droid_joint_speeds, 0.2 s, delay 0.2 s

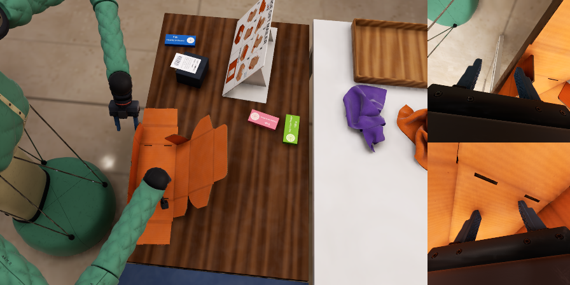R joints 66 39 -96 110 -102 70 -63, 604 -53 17, -18 19 -97, -72 -69 0, 70. L joints 38 64 -74 135 -120 59 -17, 457 173 49, 4 -42 -91, 100 9 0, 61. Torso joints 738. Base. Camera 876 -508 1480, -4 42 -91, 99 11 0

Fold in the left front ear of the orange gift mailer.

[0.00, 0.00, 0.00, 0.01, 0.00, 0.00, 0.00, 0.36, 0.10, -0.31, -0.01, -0.15, -0.04, 0.13, 0.13, 0.54, -0.003, 0.000, 0.000, 0.00]
